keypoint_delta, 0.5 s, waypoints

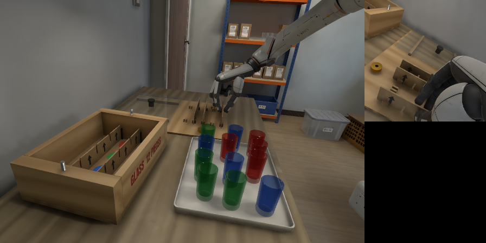R 189 317 842, -11 98 -14, -98 -8 19, 8, tips 21 52 177, 34 81 178, 9 81 178, -14 57 94, -30 55 85. Base. Camera 376, 2 42 91, 100 -6 0

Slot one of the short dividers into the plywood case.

R500500499492499502507501500t500506500i500494500m500495500r500501499l501500499 B500500500
